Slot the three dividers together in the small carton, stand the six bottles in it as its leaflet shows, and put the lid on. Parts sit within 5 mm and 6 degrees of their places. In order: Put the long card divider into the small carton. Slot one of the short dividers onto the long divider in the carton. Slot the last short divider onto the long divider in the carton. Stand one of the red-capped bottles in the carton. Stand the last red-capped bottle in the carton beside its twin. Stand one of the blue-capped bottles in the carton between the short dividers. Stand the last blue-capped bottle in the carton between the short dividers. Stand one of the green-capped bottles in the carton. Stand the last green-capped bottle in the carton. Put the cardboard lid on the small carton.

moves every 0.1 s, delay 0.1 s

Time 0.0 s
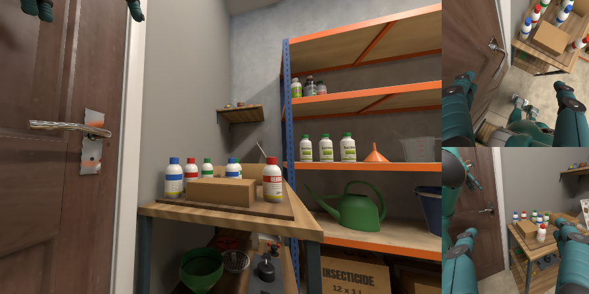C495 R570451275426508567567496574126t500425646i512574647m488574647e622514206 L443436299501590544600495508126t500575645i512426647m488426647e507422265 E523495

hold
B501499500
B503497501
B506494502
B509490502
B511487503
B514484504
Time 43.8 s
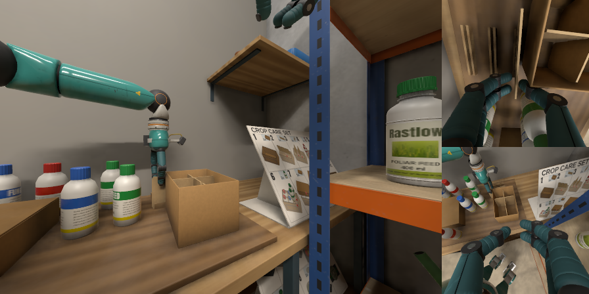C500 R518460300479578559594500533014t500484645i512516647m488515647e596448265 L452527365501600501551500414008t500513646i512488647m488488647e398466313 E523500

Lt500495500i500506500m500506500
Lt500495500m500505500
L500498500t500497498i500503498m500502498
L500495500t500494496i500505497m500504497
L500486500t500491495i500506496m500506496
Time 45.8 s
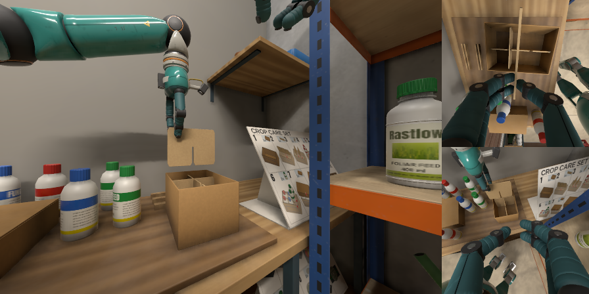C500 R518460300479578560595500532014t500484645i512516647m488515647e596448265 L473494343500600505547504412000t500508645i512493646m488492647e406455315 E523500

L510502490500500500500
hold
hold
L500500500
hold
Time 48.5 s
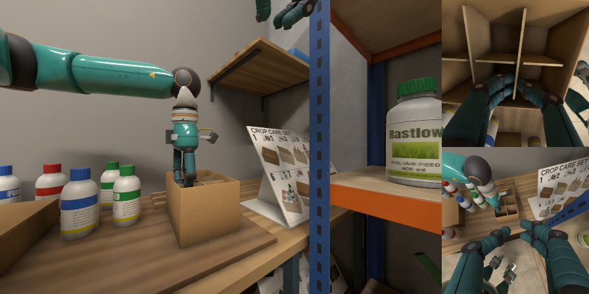C500 R518460300480578560595500532014t500484645i512516647m488515647e596448265 L479527338499600505547505412000t500508645i512493646m488492647e407466319 E523500

L501500498500494500500
L501500498500495500500
hold
hold
L500499500t500494497i500504498m500506497
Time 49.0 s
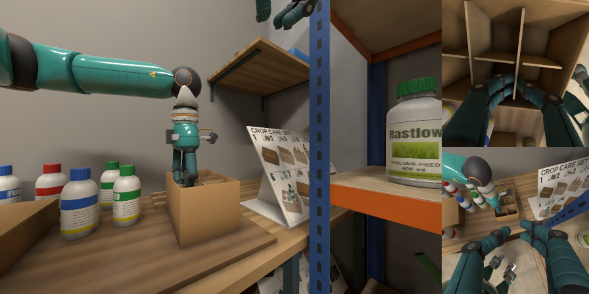C500 R518460300479578560595500532014t500484645i512516647m488515647e596448265 L479527338499600505552505415000t500508645i512493647m488492647e407466319 E523500

Lt500498499i500501499m500502499
L500498500t500501500i500499500m500499500
L500498500t500502500i500498500m500498500
L500496500t500503500i500497500m500497500
L500494500t500504500i500496500m500496500
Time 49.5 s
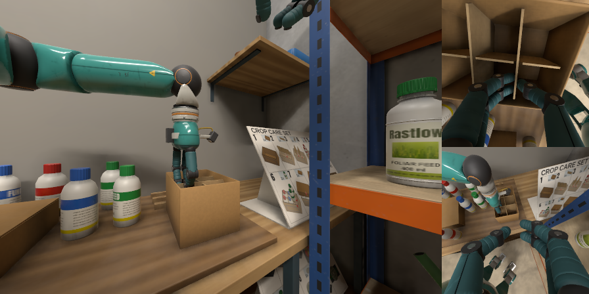C500 R518460300480578560595500532014t500484645i512516647m488515647e596448265 L479526338499600505552505415002t500510645i512491647m488491647e407465319 E523500

L500487500t500512500i500488500m500488500
L499479500t500519500i500481500m500481500
L495473498500500499500t500517500i500482500m500483500
L490472495501500498500
L481474491502500496500m500495500
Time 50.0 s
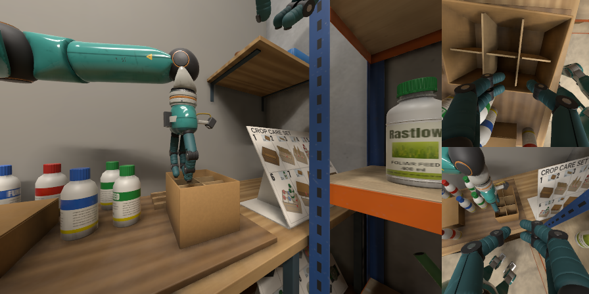C500 R518460300479578560595500532014t500484645i512516647m488515647e596448265 L477516337500600505552504415040t500529646i512473647m488472647e406462317 E523500

L472477487503500493500
L463481483504499491500
L457483480504499490500
L455484479504499490500
L456484479504500490500
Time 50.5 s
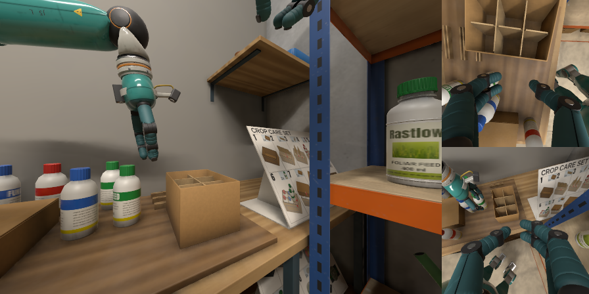C500 R518460300479578560595500532014t500484645i512516647m488515647e596448265 L460505329514598512553502415045t500532646i512469647m488470647e385456299 E523500

L460486481504500491500
L466488484503499492500e477496437
L476492489502499495500
L485495494501500497500
L493497497
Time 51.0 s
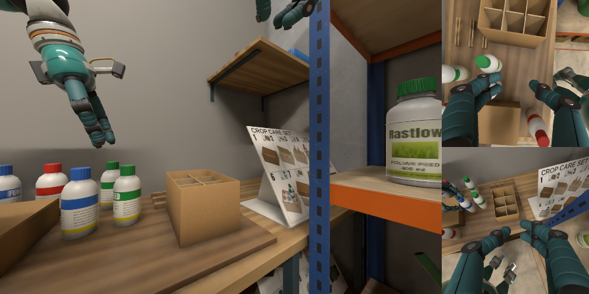C500 R518460300479578560595500532014t500484645i512516647m488515647e596448265 L443499320528594518554500416045t500532646i512469647m488469647e369451265 E523500

L498499499500500499500
hold
hold
B498500500
B491500503
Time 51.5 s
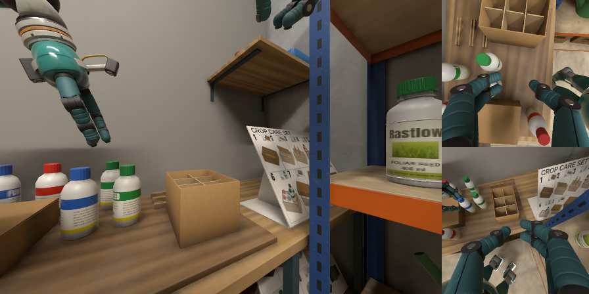C500 R518460300479578560595500532014t500484645i512516647m488515647e596448265 L442498320529594518554500416045t500532646i512469647m488469647e369451261 E523500

B477499508
B462498514
B450497518
L498498496 B445496519
B446496518
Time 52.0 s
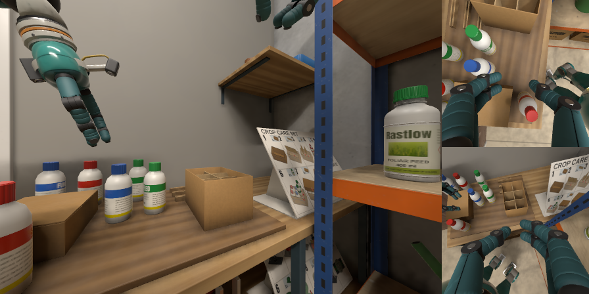C500 R515455294479578559594500533014t500484645i512516647m488516647e596443261 L440493313529594518554500416045t500532646i512469647m488469647e368446258 E523500

B454497516
B467498512
B483499507
hold
hold
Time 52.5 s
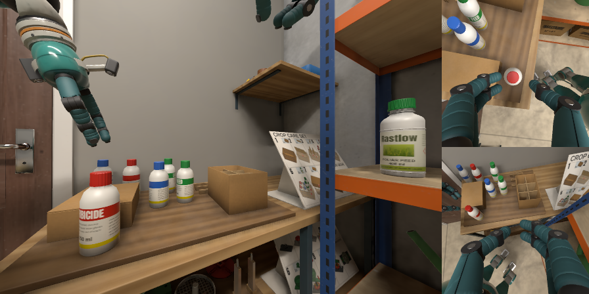C500 R516460298480577560595500532014t500484645i512516647m488516647e595449264 L441499318529594519554500416045t500532646i512469647m488469647e368452260 E523500

hold
hold
hold
hold
hold
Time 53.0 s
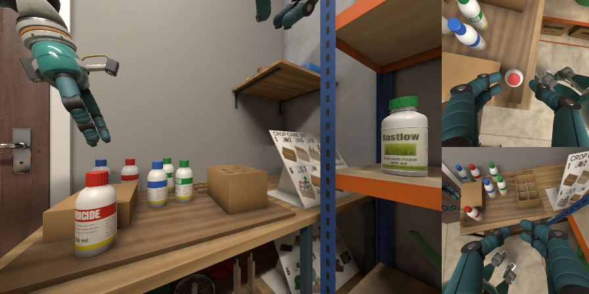C500 R517457296481578560595500530014t500484645i512516647m488516647e595445259 L442495317529594518552500415045t500532646i512469647m488469647e367448260 E523500

L500499501500502500500
L500499500500505500500
L501505500500509500500
L501513500500511500500
L501515500500509500500
